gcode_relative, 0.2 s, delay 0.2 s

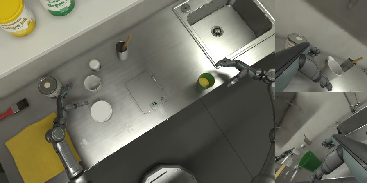R 618 -624 100, 16 95 -26, 99 -17 0, 114, tips 18 -13 147, 25 123 149, 5 125 149, -15 125 145, -33 123 122. L 942 130 123, 16 -89 -42, -98 -17 0, 114, tips 18 13 147, 25 -124 148, 5 -125 149, -15 -125 145, -33 -123 122. Camera 555 -11 1267, 20 -12 -97, -53 -85 0

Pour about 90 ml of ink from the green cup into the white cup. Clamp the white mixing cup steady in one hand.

T1 G91 G1 X6.7 Y33.6 Z-8.4 A0.0 B0.0 C0.0 S114.0
T2 G91 G1 X5.5 Y-26.8 Z-15.9
